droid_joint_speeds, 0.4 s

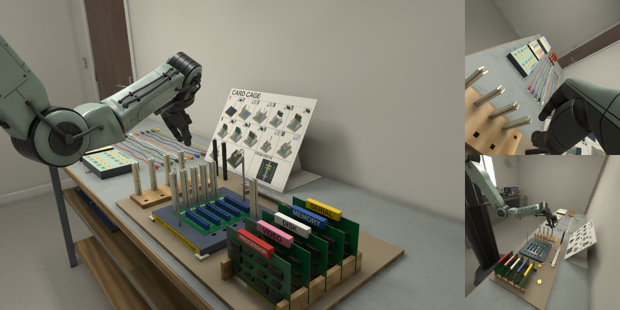R joints -22 23 86 36 -79 -77, 614 352 171, 33 13 -94, -10 99 10, 11, tips 19 35 148, 21 77 150, 8 52 89, -13 48 80. Torso joints 785. Base. Camera 236 -585 447, 48 82 -32, 86 -51 -4

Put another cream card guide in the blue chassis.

[-0.09, 0.00, -0.29, 0.00, 0.29, -0.11, 0.91, 0.000, 0.000, 0.000, 0.000, 0.000, 0.000, 0.000, 0.000, 0.000, 0.000, 0.000, 0.000, 0.000, 0.000, 0.000, 0.000]
